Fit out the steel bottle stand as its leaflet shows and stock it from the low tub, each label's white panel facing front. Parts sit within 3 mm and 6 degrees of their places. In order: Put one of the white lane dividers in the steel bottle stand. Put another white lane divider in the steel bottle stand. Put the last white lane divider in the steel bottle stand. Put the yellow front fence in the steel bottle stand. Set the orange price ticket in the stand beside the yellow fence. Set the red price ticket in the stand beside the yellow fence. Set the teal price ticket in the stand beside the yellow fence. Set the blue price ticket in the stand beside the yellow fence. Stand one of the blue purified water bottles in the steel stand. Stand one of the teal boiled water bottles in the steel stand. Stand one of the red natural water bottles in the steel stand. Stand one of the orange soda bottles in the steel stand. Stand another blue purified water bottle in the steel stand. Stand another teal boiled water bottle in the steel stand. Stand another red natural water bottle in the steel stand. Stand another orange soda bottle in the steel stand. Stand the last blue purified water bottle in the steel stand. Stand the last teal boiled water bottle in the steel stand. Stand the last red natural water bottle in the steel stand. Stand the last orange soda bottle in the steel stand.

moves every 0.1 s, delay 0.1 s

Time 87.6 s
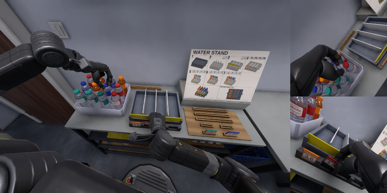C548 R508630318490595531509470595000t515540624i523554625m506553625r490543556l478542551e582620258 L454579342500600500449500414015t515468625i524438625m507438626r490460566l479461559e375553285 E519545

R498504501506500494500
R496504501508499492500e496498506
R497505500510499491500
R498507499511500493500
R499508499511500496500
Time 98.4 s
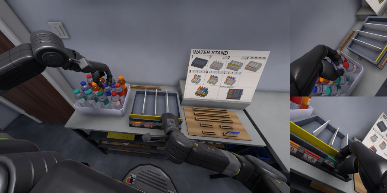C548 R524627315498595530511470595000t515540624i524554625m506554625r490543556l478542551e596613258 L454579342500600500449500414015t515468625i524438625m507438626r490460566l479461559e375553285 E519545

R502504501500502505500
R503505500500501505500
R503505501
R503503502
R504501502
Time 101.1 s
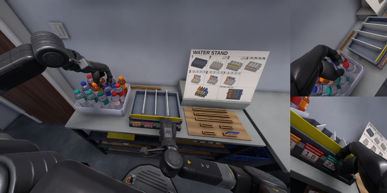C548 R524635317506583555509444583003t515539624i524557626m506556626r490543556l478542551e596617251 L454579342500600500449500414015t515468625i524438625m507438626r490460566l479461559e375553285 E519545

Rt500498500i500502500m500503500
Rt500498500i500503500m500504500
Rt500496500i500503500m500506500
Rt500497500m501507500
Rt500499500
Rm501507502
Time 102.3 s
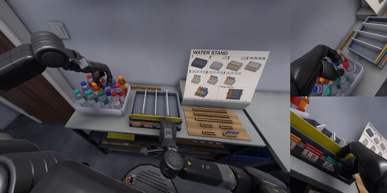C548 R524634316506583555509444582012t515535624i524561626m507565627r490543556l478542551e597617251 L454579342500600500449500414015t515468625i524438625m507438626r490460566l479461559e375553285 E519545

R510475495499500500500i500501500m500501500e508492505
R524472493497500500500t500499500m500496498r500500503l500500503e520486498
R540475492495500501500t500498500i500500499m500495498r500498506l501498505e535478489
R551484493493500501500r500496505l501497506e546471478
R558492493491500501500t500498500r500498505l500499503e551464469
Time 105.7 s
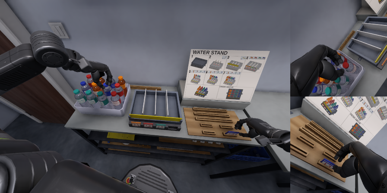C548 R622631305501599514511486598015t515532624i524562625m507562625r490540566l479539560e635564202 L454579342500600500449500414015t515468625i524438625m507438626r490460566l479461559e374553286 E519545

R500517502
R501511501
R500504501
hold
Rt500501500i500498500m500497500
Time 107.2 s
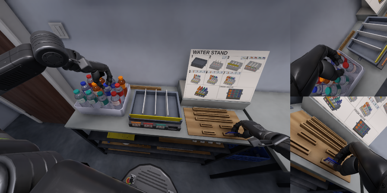C548 R622637306501599514511486598001t515538624i523553625m506553625r490540565l479539559e635566204 L454579342500600500449500414015t515468625i524438625m507438626r490460566l479461559e374553285 E519545

R500495500i499494498m499494497r500500497l501501497
R500491500m499493497r500500497
R500488500t501511496l500500498
R500487500r500500497l500500498
R500480501
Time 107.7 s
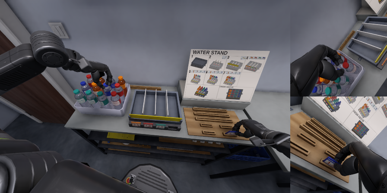C548 R622633306501599514511486598000t515538623i523553625m506552625r490540560l479540555e635564202 L454579342500600500449500414015t515468625i524438625m507438626r490460566l479461559e374553285 E519545

R498473501r500501497l500501498
R487469501
R472470502
R456481503502500500500r499501499l500501498e502499509
R446492503503500501500e502506516
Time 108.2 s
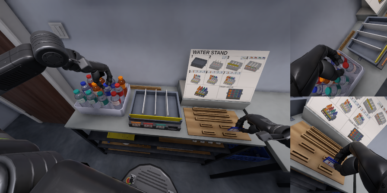C548 R615620307502599514511486598000t515538623i523553625m506552625r490541557l479541553e635562203 L454579342500600500449500414015t515468625i524438625m507438626r490460566l479461559e374553286 E519545

R441498503504500501500
R441501503504500501500t500512496r500501499
R442500504504500501500
R442500503503500502500
R441500503504500501500
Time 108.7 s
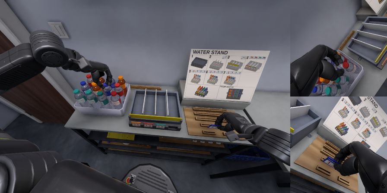C548 R585619308500598521511479597000t515538624i523553625m506552625r490542556l478541551e635572217 L454579342500600500449500414015t515468625i524438625m507438626r490460566l479461559e374553285 E519545

R441500503504500501500
R442501504504499501500
R444502504503499501500e474534552
R450504504503500501500e470530548
R456505504
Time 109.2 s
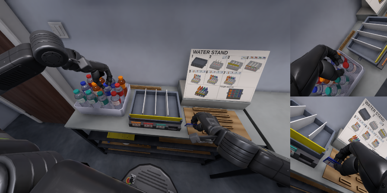C548 R554620311498596528511472595000t515538624i523553625m506552625r490542556l478541551e625590242 L454579342500600500449500414015t515468625i524438625m507438626r490460566l479461559e374553285 E519545

R466510504502500500500
R474513505
R484514504
R491512504
R496507502
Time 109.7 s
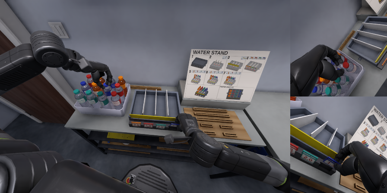C548 R542626313498596530511471595000t515538624i523553625m506552625r490542556l478541551e615599251 L454579342500600500449500414015t515468625i524438625m507438626r490460566l479461559e375553285 E519545

hold
hold
hold
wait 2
R503499499
hold
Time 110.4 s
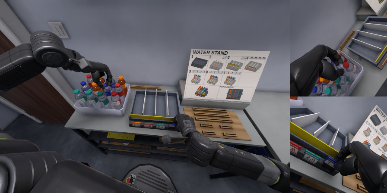C548 R541627313498596530511471595000t515538624i523553625m506552625r490542556l478541551e615600251 L454579342500600500449500414015t515468625i524438625m507438626r490460566l479461559e374553285 E519545

hold
R501500500
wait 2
R501500501500500502500
R502501501500500504500
R503504501501500505500t500512496i499496498m499493496r500501500
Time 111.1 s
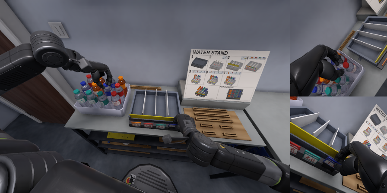C548 R542627314496595529512471595000t515538624i523553625m506552625r490542556l478541551e615600250 L454579342500600500449500414015t515468625i524438625m507438626r490460566l479461559e375553285 E519545

R503505500501500504500
R503505501500500503500
R502503502
R503501502e503496500
R504500501
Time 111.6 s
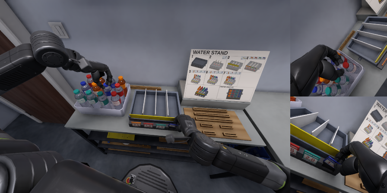C548 R543629314492595530513471595000t515538624i523553625m506552625r490543556l478541551e617600247 L454579342500600500449500414015t515468625i524438625m507438626r490460566l479461559e374553285 E519545

R505500500
R504501500501500500500
R502502500502500499500
R500503500504500497500
R498504500506500494500
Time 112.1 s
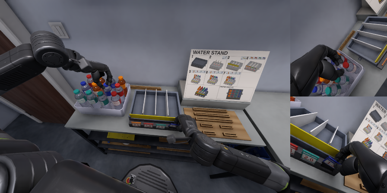C548 R543630315494594533512467594000t514538624i523553625m506552625r490543556l478541551e617600246 L454579342500600500449500414015t515468625i524438625m507438626r490460566l479461559e374553285 E519545

R497505501508499491500
R496507500510499491500
R497508500511500493500
R499508499511501496500t499511496i499495499m500492496e495510495
R500509499510501498500
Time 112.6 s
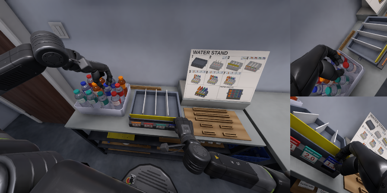C548 R542633315505587549507451587000t514539623i524554625m506554625r490543556l478541551e614605245 L454579342500600500449500414015t515468625i524438625m507438626r490460566l479461559e375553285 E519545

R500507500508500499500
R501506500506499499500
R501503500
R501501500502500500500
hold
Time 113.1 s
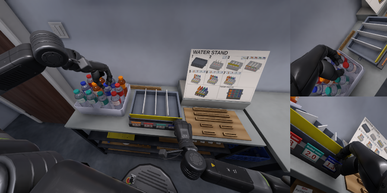C548 R542635315506583555506444583000t514539623i524555626m507554626r490543556l478541551e613607243 L454579342500600500449500414015t515468625i524438625m507438626r490460566l479461559e374553285 E519545

hold
Rt500507498i499495498m499492496
Rt500502499i500498499m500497498
Rt500499500i500501500m500501500
Rt500499500i500501500
Rt500498500i500502500m500502500
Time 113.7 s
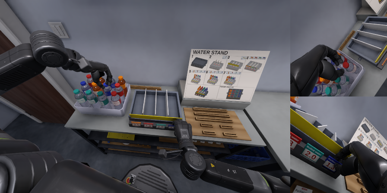C548 R542635315506583556506444583004t514537623i524556626m507555626r490543556l478541551e613607243 L454579342500600500449500414015t515468625i524438625m507438626r490460566l479461559e374553285 E519545

Rt500498500i500502500m500503500
Rt500497500i499503500m500504500
Rt500497500m500505500
Rt500499500i500502500m500505501
Rt500502500m500506501
L501500502t500502500i500498500m500498500
R501499500m500506502 L496505509500498500500
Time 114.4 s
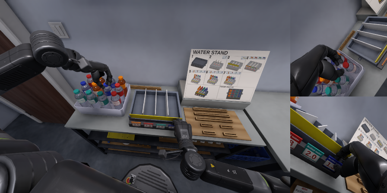C548 R542635315506583556506444583007t514536623i524560626m506557624r490543556l478541551e613607243 L454579342500600500449500414017t515469625i524437625m507437626r490460566l479461559e375553286 E519545

L491512519500495500500i500498500m500498500
R501498499m501505502 L485518530500490500500t500503500i500496500m500496500
R502495498m501505502 L483522536500487500500i500498500m500498500
R502489496500499500500 L481524540500485500500t500505500i500495500m500495500
R505484495501496501500t500499500 L480524539500485501500t501502500i500498500m500498500
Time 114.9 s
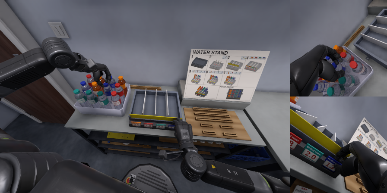C548 R542633314506583556506444583010t514537623i524560626m507563627r490543556l478541551e614606242 L446588356501600499464500407024t514473625i524434625m507434626r490460566l479461559e375554287 E519545

R516482494505487501500t500498500i500502500m500500499r500499502l500500502 L482521535501487501500t501505500i500495500m500495500
R529481492509478501500t501496501m499499499r500498506l500499503e548447456 L485518530501489500500t500502500i500499500m500498500
R537480490511472502500m499499499r500499505l501498506e549434442 L489514523501491500500t500505500i500496500m500496500
R539479490511470504500t501497501e536437437 L491510518501493500500t500503500
R534479490508476503500r500500502l500500503e522451446 L494507511
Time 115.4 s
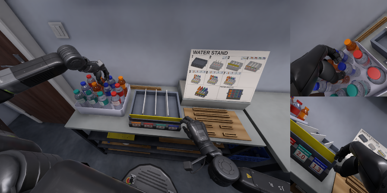C548 R555622310479573565477431569015t515533624i524562626m506562626r490542562l479539557e632583221 L438598371500600500482500402036t515479625i524428625m507428626r490460566l479461559e377554292 E519545

R528477492504484502500t500498500r500500502l500500502
R519475496t500499500r500500502l500500502 L500500501
R513477499500497501500r500500502
R507484500
R503492500r500499501l501500501
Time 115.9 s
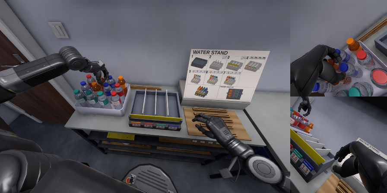C548 R562612309471571564471430565016t515531624i524562626m506562626r490541564l478540559e635571209 L438598372500600500482500402037t515479625i524428625m507427626r490460566l479461559e378554292 E519545

Rr500499501
hold
Rr500499501
Rr500500501
hold
L501506500e499498500
L500513500e499498502
L500517501
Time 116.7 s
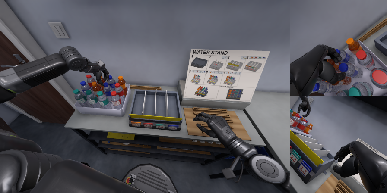C548 R562612309471571564471430565016t515531624i524562626m506562626r490540566l479539560e635571209 L438600372500600500482500402037t515479625i524428625m507427626r490460566l479461559e377554292 E519545

L500515501
L501509500
hold
hold
Lt500497500i500501500m500502500
